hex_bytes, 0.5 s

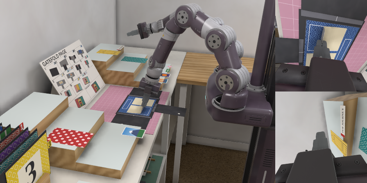R -45 480 1955, -92 31 23, 30 95 -8, 0. L 45 673 1340, -23 97 5, -94 -24 23, 0. Base. Camera 713, 1 41 91, 100 -2 0

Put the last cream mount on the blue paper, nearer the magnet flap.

800800800800800800FFF7F7800800800800800D0C800800800
